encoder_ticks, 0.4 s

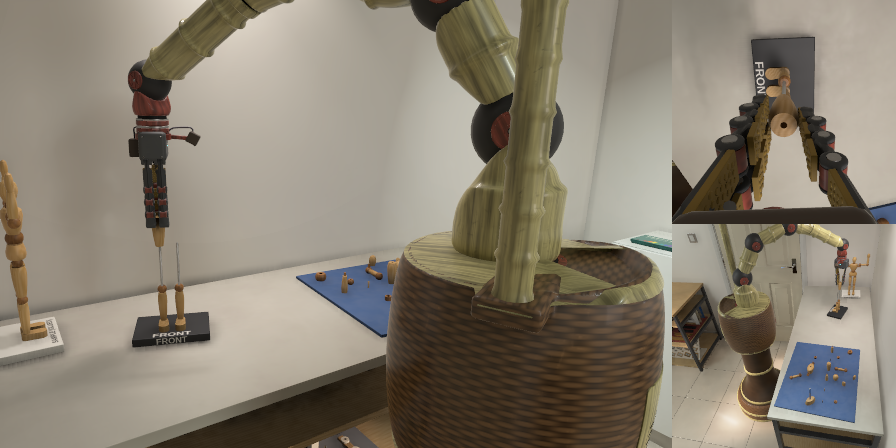R joints -8 30 34 58 0 57 -40, 734 97 1092, 0 0 -100, 74 -67 0, 25. Torso joints 377. Base. Camera -144 776 1341, 52 -82 -24, -84 -54 3
1960,2392,2436,2710,2050,2699,1587,25,377,0,0,2048

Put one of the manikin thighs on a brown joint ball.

1960,2427,2450,2702,2050,2658,1587,0,377,0,0,2048
